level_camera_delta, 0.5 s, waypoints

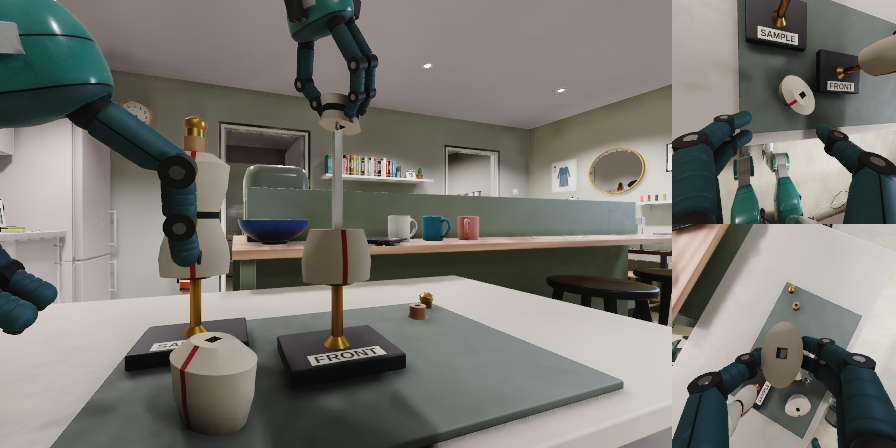R 6 -155 396, 25 90 36, 76 5 -65, 33, tips 0 -27 145, 12 24 147, -12 22 146. L -141 28 181, 19 91 38, 92 -30 27, 71, tips 0 45 145, 12 -43 147, -12 -43 147. Base. Head -19 0. Camera 169, 0 0 100, 100 0 0

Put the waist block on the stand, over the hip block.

R494499452508538494486t500509498i500492498m500494498 L500500500500500500501t500500500i500500500m500500500 B500500500
